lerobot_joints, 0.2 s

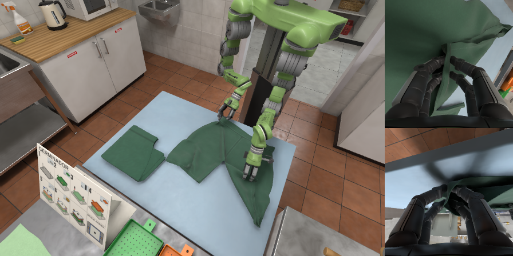R joints -74 -26 8 130 111 107 108, 299 46 852, 65 18 -74, -27 96 0, 0, tips 18 -8 148, 18 6 148, -18 6 148, -18 -9 148. L joints 32 -29 43 101 143 102 -23, 418 432 850, 38 33 -87, 65 57 50, 0, tips 18 7 148, 18 -7 148, -18 -9 149, -18 7 148. Torso joints 690. Base. Camera 881 665 1764, -32 -55 -77, -87 50 1
{"right_j1.pos": -74.2, "right_j2.pos": -26.0, "right_j3.pos": 8.4, "right_j4.pos": 130.3, "right_j5.pos": 111.1, "right_j6.pos": 106.7, "right_j7.pos": 107.9, "right_grip.pos": 0, "right_thumb_x.pos": 17.8, "right_thumb_y.pos": -8.4, "right_thumb_z.pos": 147.8, "right_index_x.pos": 18.4, "right_index_y.pos": 5.9, "right_index_z.pos": 147.9, "right_middle_x.pos": -18.4, "right_middle_y.pos": 5.6, "right_middle_z.pos": 147.8, "right_ring_x.pos": -18.4, "right_ring_y.pos": -9.2, "right_ring_z.pos": 147.6, "left_j1.pos": 31.9, "left_j2.pos": -29.1, "left_j3.pos": 42.8, "left_j4.pos": 100.9, "left_j5.pos": 143.4, "left_j6.pos": 102.3, "left_j7.pos": -23.2, "left_grip.pos": 0, "left_thumb_x.pos": 18.1, "left_thumb_y.pos": 7.0, "left_thumb_z.pos": 147.6, "left_index_x.pos": 18.4, "left_index_y.pos": -6.6, "left_index_z.pos": 148.1, "left_middle_x.pos": -18.4, "left_middle_y.pos": -9.2, "left_middle_z.pos": 148.5, "left_ring_x.pos": -18.4, "left_ring_y.pos": 6.8, "left_ring_z.pos": 148.2, "t1.pos": 689.6, "forward.pos": 0.0, "left.pos": 0.0, "turn_left.pos": 0.0}

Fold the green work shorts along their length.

{"right_j1.pos": -74.2, "right_j2.pos": -26.0, "right_j3.pos": 8.4, "right_j4.pos": 130.4, "right_j5.pos": 111.1, "right_j6.pos": 106.7, "right_j7.pos": 107.9, "right_grip.pos": 0, "right_thumb_x.pos": 18.4, "right_thumb_y.pos": 24.9, "right_thumb_z.pos": 126.0, "right_index_x.pos": 18.4, "right_index_y.pos": -38.2, "right_index_z.pos": 113.6, "right_middle_x.pos": -18.4, "right_middle_y.pos": -38.5, "right_middle_z.pos": 113.5, "right_ring_x.pos": -18.4, "right_ring_y.pos": 34.6, "right_ring_z.pos": 115.2, "left_j1.pos": 31.7, "left_j2.pos": -28.9, "left_j3.pos": 43.0, "left_j4.pos": 100.7, "left_j5.pos": 143.2, "left_j6.pos": 102.6, "left_j7.pos": -23.2, "left_grip.pos": 0, "left_thumb_x.pos": 18.2, "left_thumb_y.pos": -23.6, "left_thumb_z.pos": 128.3, "left_index_x.pos": 18.4, "left_index_y.pos": 35.9, "left_index_z.pos": 116.8, "left_middle_x.pos": -18.4, "left_middle_y.pos": 35.1, "left_middle_z.pos": 117.5, "left_ring_x.pos": -18.4, "left_ring_y.pos": -36.2, "left_ring_z.pos": 116.8, "t1.pos": 689.6, "forward.pos": 0.0, "left.pos": 0.0, "turn_left.pos": 0.0}
